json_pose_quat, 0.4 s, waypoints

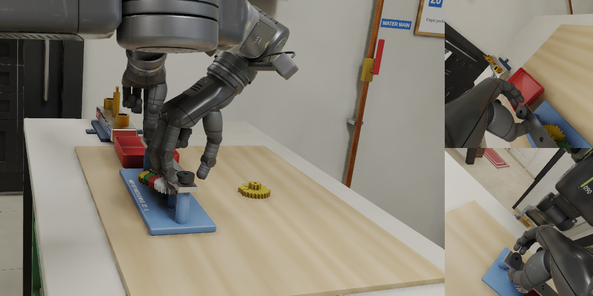R 439 -120 99, 0 0 -100, -99 -15 0, 35, tips 15 22 124, 23 72 125, 6 72 125, -10 40 66, -21 39 60. L 442 103 99, 1 0 -100, -26 -97 0, 35, tips 15 -22 124, 24 -72 125, 7 -72 125, -10 -40 66, -21 -39 60. Base. Camera 194 -827 355, 37 89 -28, 93 -36 10
{"right": {"position": [0.439, -0.120, 0.099], "rotation": [0.001, -0.759, 0.651, 0.000], "gripper": 0.035, "thumb": [0.015, 0.022, 0.124], "index": [0.023, 0.072, 0.125], "middle": [0.006, 0.072, 0.125], "ring": [-0.010, 0.040, 0.066], "little": [-0.021, 0.039, 0.060]}, "left": {"position": [0.442, 0.103, 0.099], "rotation": [0.001, -0.992, 0.129, -0.003], "gripper": 0.035, "thumb": [0.015, -0.022, 0.124], "index": [0.024, -0.072, 0.125], "middle": [0.007, -0.072, 0.125], "ring": [-0.010, -0.040, 0.066], "little": [-0.021, -0.039, 0.060]}, "base": [0.000, 0.000, 0.000]}

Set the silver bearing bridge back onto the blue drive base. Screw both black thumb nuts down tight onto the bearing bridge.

{"right": {"rotation": [0.000, -0.767, 0.642, -0.004], "gripper": 0.031, "thumb": [0.015, 0.025, 0.124], "index": [0.023, 0.069, 0.125], "middle": [0.006, 0.068, 0.125]}, "left": {"position": [0.442, 0.103, 0.100], "rotation": [0.000, -0.993, 0.117, -0.002], "gripper": 0.031, "thumb": [0.015, -0.025, 0.124], "index": [0.024, -0.068, 0.125], "middle": [0.007, -0.068, 0.125], "little": [-0.021, -0.039, 0.059]}}
